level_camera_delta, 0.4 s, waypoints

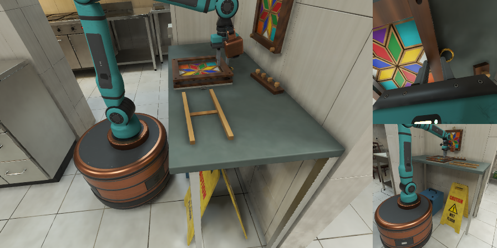R 148 321 835, 0 100 0, 100 0 9, 29. Camera 1232, -4 63 78, 100 6 0

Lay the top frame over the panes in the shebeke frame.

R500504502500500501473
